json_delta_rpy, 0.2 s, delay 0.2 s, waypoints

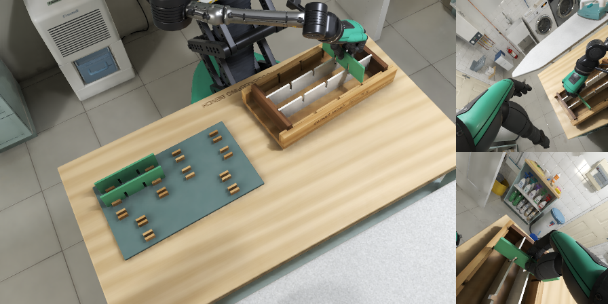R 541 36 109, 5 7 -100, -9 99 6, 0, tips 15 38 125, 23 54 125, 6 53 125, -10 43 56, -22 42 51. L 457 149 385, 0 0 -100, -100 0 0, 96, tips 15 12 123, 21 -106 124, 4 -106 125, -13 -107 122, -28 -104 102. Camera 1148 -562 1038, -48 18 -86, 50 86 -9

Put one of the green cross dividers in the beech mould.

{"right": {"position": {"x": -1.1, "y": -0.3, "z": -7.0}, "thumb": {"thumb_x": 1.0, "thumb_y": 12.2, "thumb_z": -4.1}, "index": {"index_x": -1.1, "index_y": -5.6, "index_z": -2.0}, "middle": {"middle_x": -0.3, "middle_y": -6.8, "middle_z": -3.3}, "ring": {"ring_x": -0.1, "ring_y": 0.3, "ring_z": -0.2}, "little": {"little_x": 0.5, "little_y": -0.4, "little_z": 0.9}}, "left": {"position": {"x": -0.4, "y": -0.7, "z": 0.6}}}
